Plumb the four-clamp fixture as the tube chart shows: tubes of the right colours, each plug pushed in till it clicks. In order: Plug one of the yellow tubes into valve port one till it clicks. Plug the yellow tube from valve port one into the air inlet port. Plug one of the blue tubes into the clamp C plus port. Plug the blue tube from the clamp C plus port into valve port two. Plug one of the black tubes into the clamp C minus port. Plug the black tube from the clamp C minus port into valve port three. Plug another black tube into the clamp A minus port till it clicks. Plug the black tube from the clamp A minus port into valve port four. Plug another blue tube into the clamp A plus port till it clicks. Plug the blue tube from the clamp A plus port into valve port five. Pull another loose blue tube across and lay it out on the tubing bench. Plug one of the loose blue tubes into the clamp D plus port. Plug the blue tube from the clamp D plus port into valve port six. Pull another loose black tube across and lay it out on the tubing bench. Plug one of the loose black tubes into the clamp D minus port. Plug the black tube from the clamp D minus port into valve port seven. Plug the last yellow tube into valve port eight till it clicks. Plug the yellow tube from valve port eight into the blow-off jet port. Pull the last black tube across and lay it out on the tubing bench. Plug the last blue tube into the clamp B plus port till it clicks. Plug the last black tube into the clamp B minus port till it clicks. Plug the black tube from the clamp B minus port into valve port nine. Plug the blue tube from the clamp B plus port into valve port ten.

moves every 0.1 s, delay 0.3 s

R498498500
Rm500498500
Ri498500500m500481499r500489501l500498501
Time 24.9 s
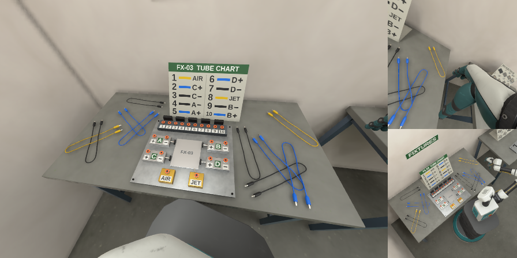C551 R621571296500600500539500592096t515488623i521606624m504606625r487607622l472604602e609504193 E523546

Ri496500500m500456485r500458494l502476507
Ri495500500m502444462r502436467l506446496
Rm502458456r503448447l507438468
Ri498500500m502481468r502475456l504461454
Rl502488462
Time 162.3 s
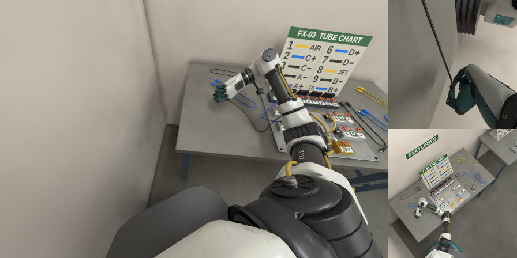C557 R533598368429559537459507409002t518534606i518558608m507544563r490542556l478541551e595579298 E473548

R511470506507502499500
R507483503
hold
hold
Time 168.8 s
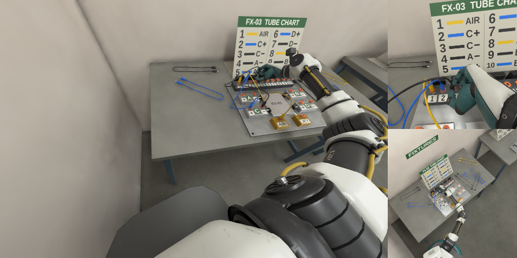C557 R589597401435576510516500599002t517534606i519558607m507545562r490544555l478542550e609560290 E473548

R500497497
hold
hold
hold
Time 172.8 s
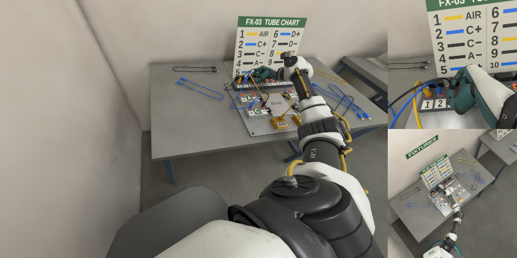C557 R588602406434574512516498599002t518534606i520557608m507545562r490544555l478542550e600571296 E473548

R499507497i502489493
R499509498t501514492i503487492
R499510498t501517490i503485490
R499510498t501519489i503483489
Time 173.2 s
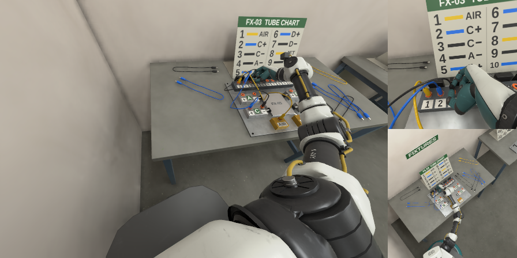C557 R588603406434574512516498599002t519534607i519557608m507545562r490544555l478542550e600571296 E473548

R499512497t502521487i504482487
R499512498t502523486i505480486
hold
R499512498i504480486
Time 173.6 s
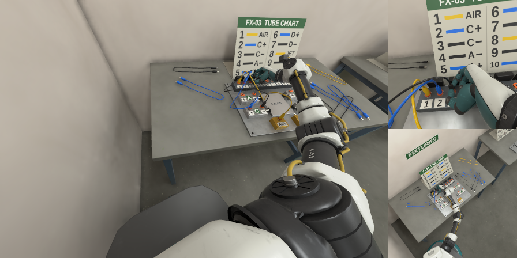C557 R589604407434574513516496599002t519534606i519557608m507545562r490544555l478542550e600572298 E473548

Rt502523485
hold
hold
R498505497499500500500t501517491i503485491
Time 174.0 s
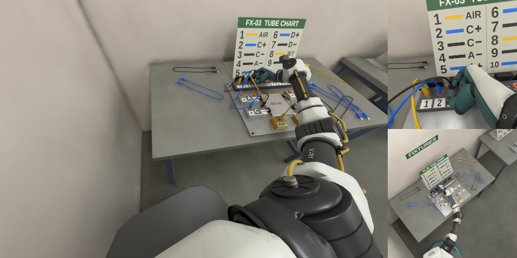C557 R589604407434574514516496599002t519534606i519557607m507545562r490544555l478542550e600572298 E473548

R499499497500500500500t500505498i500495498
R499498497t500498500i500501500
R499497497499500499500t500496500i500504500
R499493497498500496500
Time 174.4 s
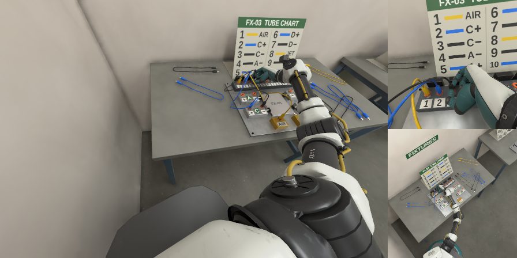C557 R589604407434574514516496599002t519534607i518557608m507545562r490544555l478542550e600572297 E473548

R498488498497500492500t500498500
R497486499497501489500t500501500i500502500m500499503r500499502l500499501
R497487498496501488500t499501500m500498507r500497504l501498505
R498487498496500489500m500499508r500498504l500498504
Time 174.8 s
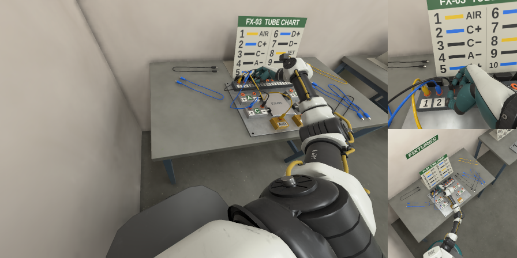C557 R589602406438578512516497599008t519530607i519561608m507545562r490544555l478542550e601571296 E473548

R499488498497500490500i499501500m500499507r500499507l501498506
R499492499498500493500m499500505r500499505
Rr500499504l501499504
Rm500500502r500500502
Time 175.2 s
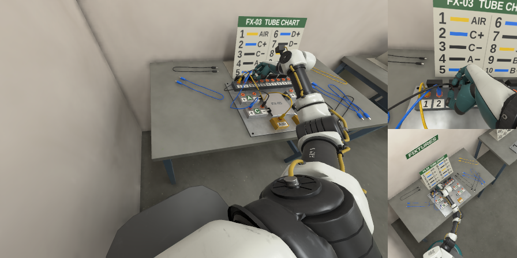C557 R589598406451587508516500599006t518531607i518562608m507544570r490541560l478540555e599572298 E473548

Rr500500502
R499498497m500500501l500500501
hold
hold
R500498499
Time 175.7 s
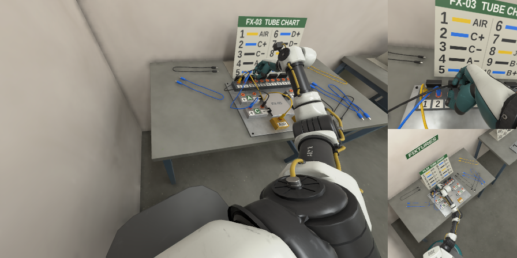C557 R589598406454588507516500599006t518531607i518563608m507543574r490540565l479539559e598572299 E473548

hold
hold
hold
hold
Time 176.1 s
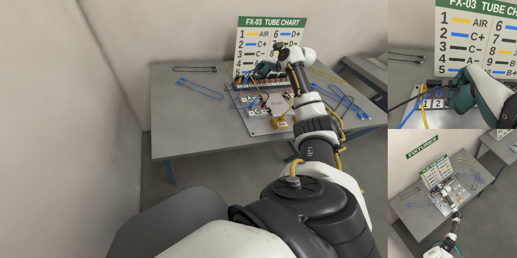C557 R589598406454588507516500599007t518531607i518563608m506543574r490540566l479539559e597572299 E473548

R499498498
hold
R498498499
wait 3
R500499497t500505500i501495500
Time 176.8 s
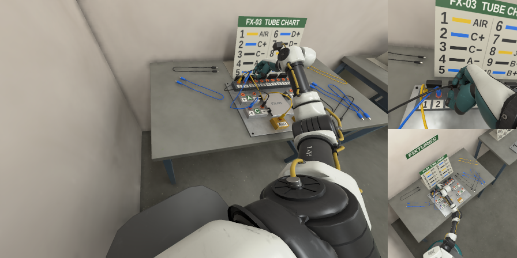C557 R588598406454588507516500599007t518531607i518563608m506543574r490540566l479539559e597572299 E473548

R501499497
Ri501495500
Ri500495500
Rt499501500i500495500
Rt499501500i500495500
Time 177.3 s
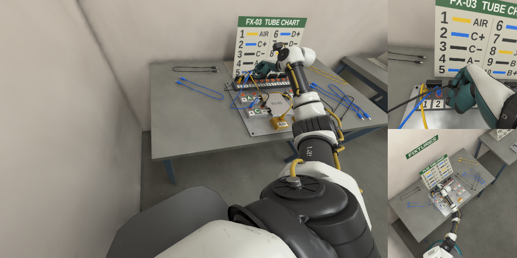C557 R589598406454588507516500599002t518534607i518559608m506543574r490540566l479539559e597572299 E473548

Rt500497500i501495500
R500499498i501495499
R499500498i501495498
R499501498t500504498
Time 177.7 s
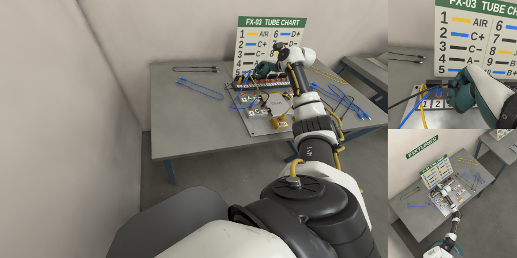C557 R589598406454588507516500599000t518536607i519554608m506543574r490540566l479539559e597572299 E473548

R499502498t501514493i502490492m500500498r500500498l500501498
R500504498t502521488i504483487m500500497r500500497l501500497
R500506498t501519489i503485489m500500497l501501497
R500507498t501515492i503488492m500500497r500500497l501501497
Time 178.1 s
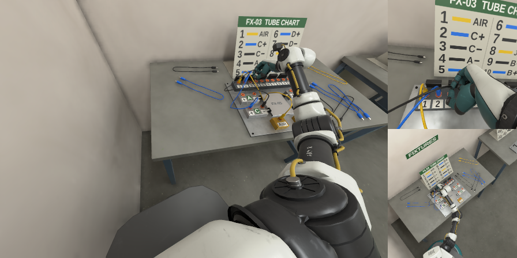C557 R589599406454588507516500599000t518534606i520550607m506543574r490540566l479539559e597572299 E473548

R499509499t500512495i502490495m500500497r500500497l500500498
R499511500t500509497i501493497m500500497l500501498
R498512500t500506498i501496498r500501499
R498509499t499504499i500497499m500501500r500501500l500500501
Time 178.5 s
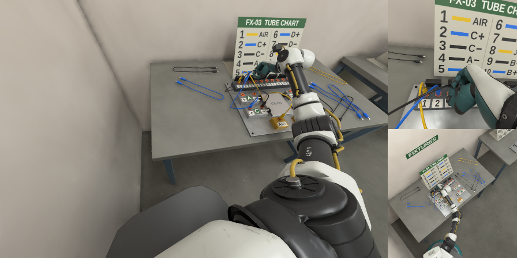C557 R589599407454588508516500599000t519536605i520549606m506543570r490540562l479540556e597573300 E473548

Rm500500502r500501501
R499509499r500500502
hold
hold
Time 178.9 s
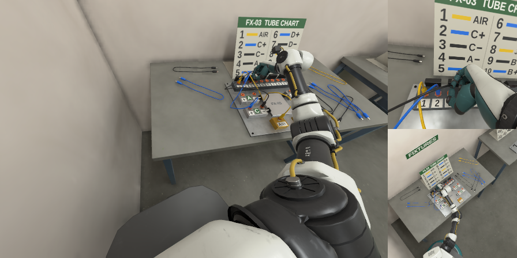C557 R589600407454588508516499599000t519536605i520550606m506544568r490541561l479540555e597573300 E473548

R499503498500500500500m500500501l500500501
R500497498t499503500i500499500r500500501
R500496498t499498500i499506501m500500502r500500502l500500502
R499496498t499494500i498513501m500500502
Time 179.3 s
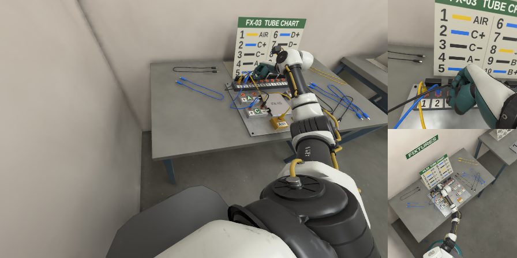C557 R589600407454588508516499599000t518536605i520550606m506543570r490541562l479540556e597573300 E473548

R499496497501500500500t499493501i498513501m500500502r500500502l500500502
R500494497t500495501m500500502r500500502
R506488496m500500502
R510478496500500499500r500499501l501500501
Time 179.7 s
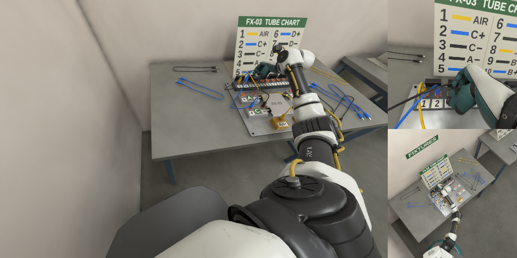C557 R589600406454588508516500599004t517532606i518559607m506543572r490541564l478540558e598572298 E473548

R505464498499498494500
R494457501498497488500m500501501
R478460504498495483500
R465468507498494479500
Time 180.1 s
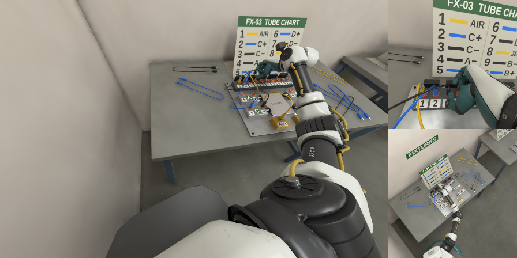C557 R591596406454589508516499599010t517529607i517565608m506543574r490541566l478540559e599570298 E473548

R455479510498494477500
R448487511498494476500
R444494512499493475500
R442497512499493475500
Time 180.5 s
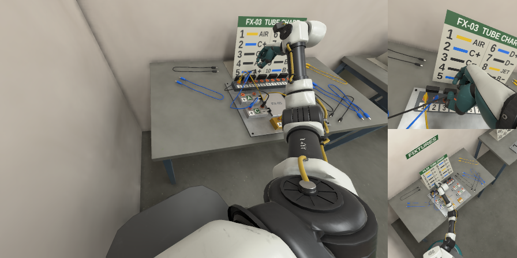C557 R584580408478597503509499600011t518529607i517565608m507544574r490540566l479540560e579572314 E473548

R439498513500493474500
R439498513500493473500
R443501512501493474500
R451504510502493476500
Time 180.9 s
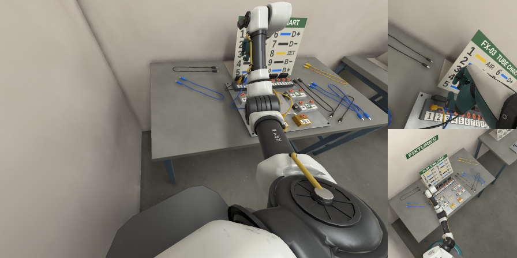C557 R566579413507600501501499600011t518529607i517565608m507544575r490540566l479540560e558573321 E473548

R463509507502494481500
R473511504502496486500
R486507501502498492500
R495502499
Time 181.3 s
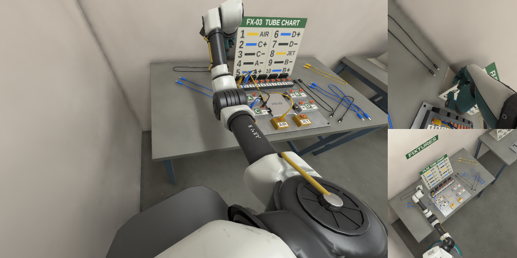C557 R544580419544590505490500599011t518529607i517565608m507544575r490540566l479540560e529571323 E473548

hold
hold
hold
hold
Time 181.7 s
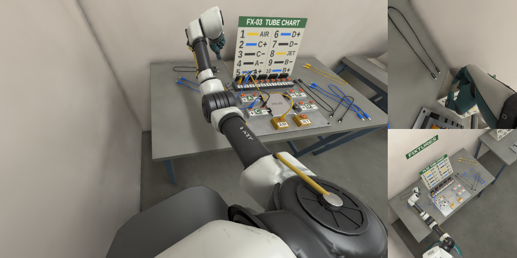C557 R539582420552585507487499599011t518529607i517565608m507544575r490540566l479540560e526573322 E473548

R500499499
hold
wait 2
B500499500
B504491500
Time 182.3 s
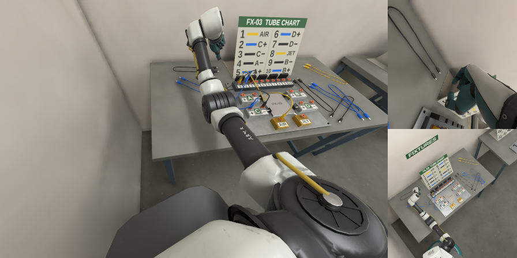C557 R539583421552585507487499599011t518529607i517565608m507544575r490540566l479540560e526573322 E473548

B510477499
R503501502 B515466499
B517462499
B515466499
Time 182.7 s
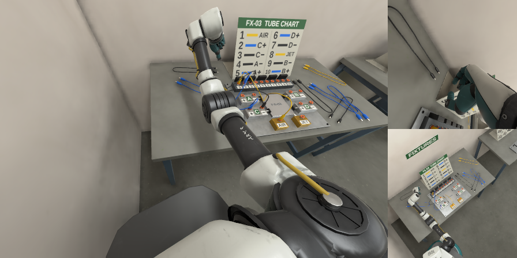C557 R539582421552585508487499599011t518529607i517565608m507544575r490540566l479540560e527573324 E473548

R498495496500500500500 B509479500
hold
hold
hold
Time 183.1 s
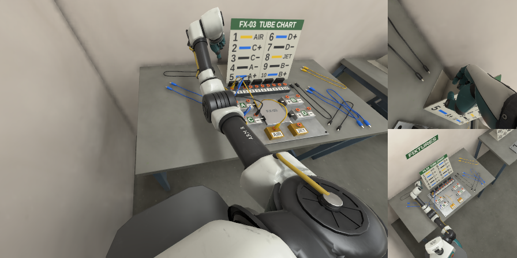C557 R539584420552585507487500599011t518529607i517565608m507544575r490540566l479540560e524572319 E473548

R502501501
hold
hold
hold
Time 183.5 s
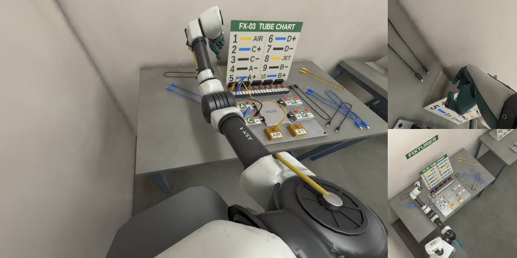C557 R539582421552585507487500599011t518529607i517565608m507544575r490540566l479540560e526572322 E473548

hold
hold
hold
hold
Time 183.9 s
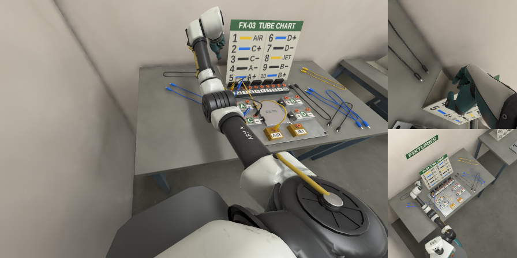C557 R539583421552585507487500599011t518529607i517565608m507544575r490540566l479540560e525572322 E473548

R495505500501499497500
R489514501501498493500
R484528502501497489500
R483535502502497487500
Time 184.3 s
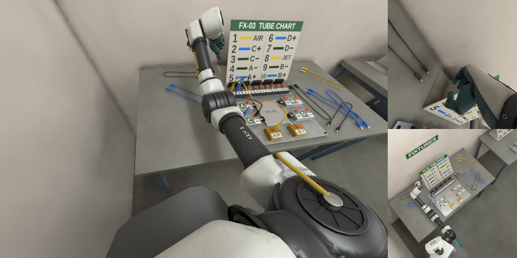C557 R539583421552585507487500599011t518529607i517565608m507544575r490540566l479540560e525572322 E473548

R486538502503497487500
R490533501502498490500
R495526500501499494500
R498518499
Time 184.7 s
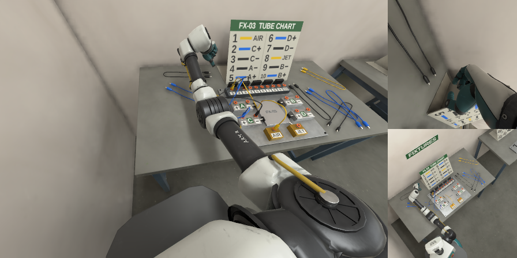C557 R533597423566574511483500599011t518529607i517565608m507544575r490540566l479540560e520578318 E473548

R500510498
R500504498
hold
hold
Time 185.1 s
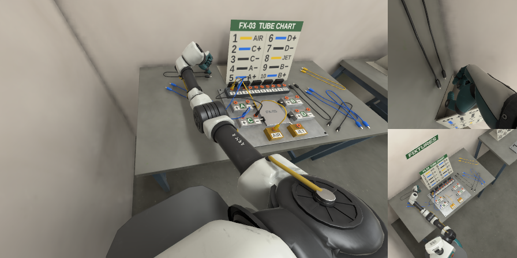C557 R532605423570571512482500598011t518529607i517565608m507544575r490540566l479540560e519580317 E473548

R500498498
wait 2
R500504499500499500500
R500511499500498500500
R500516499500498500500
R500515500501498500500
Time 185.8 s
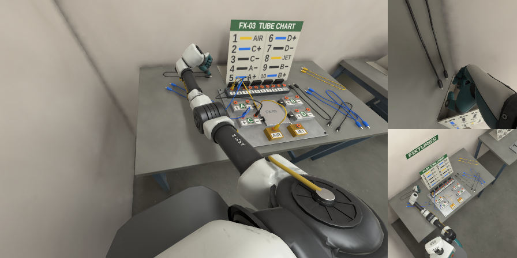C557 R532606423570571513482500598011t518529607i517565608m507544575r490540566l479540560e520581316 E473548

R500513499
R500510498
R499507498
R499505498t500505500i501495500
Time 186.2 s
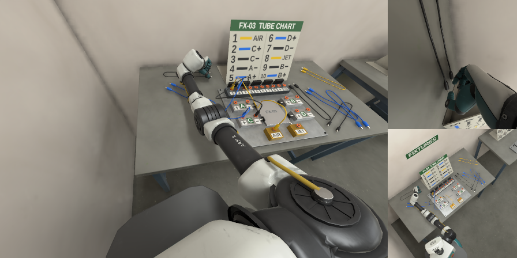C557 R532613424569571515479500598011t518529607i517565608m507544575r490540566l479540560e520583316 E473548

R499503498
R500501498i501495500
Ri500495500
Rt500501500i500495500
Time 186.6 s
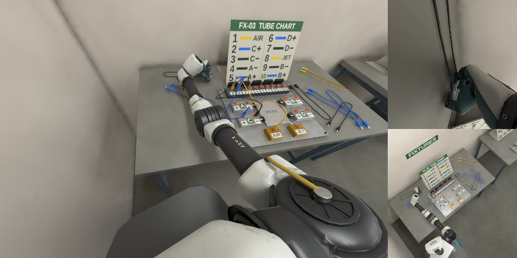C557 R532617424569571515479500598008t517531606i518563608m507544575r490540566l479540560e520584315 E473548

Rt500502500i500495500
Rt501500499i501497499
R501499498t501507495i501492495m500500497r500501498l500500498
R501495498t502512493i503487492r500500497
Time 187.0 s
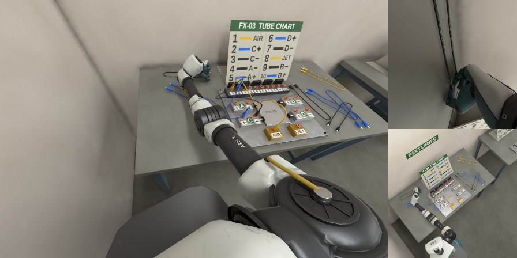C557 R531617424569571515479499598003t517533607i518559608m507544575r490540566l479540560e520583316 E473548

R500490498t502514492i503487492m500500497l500500497
R500485498t501512495i502489495m500500497r500500497
R499482497t500507497i501494498m500500497r500500497l501501498
R500481498i501494497m500500497l501501498
